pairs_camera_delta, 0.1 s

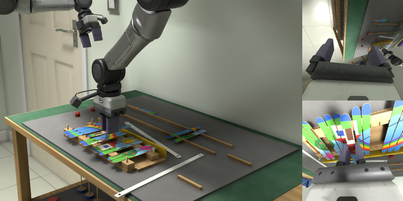R -121 80 1161, -1 96 29, -63 -23 74, 17. L -254 -255 1704, 24 97 -2, 58 -16 -80, 94. Base. Camera 492, 1 -96 -29

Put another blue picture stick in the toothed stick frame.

R: position x=-2 y=+12 z=+4 rotation rx=+0.0 ry=-1.3 rz=-0.3 grip=-3 | L: position x=+0 y=+0 z=+0 | base forward=+0 left=+0 turn_left=+0.0
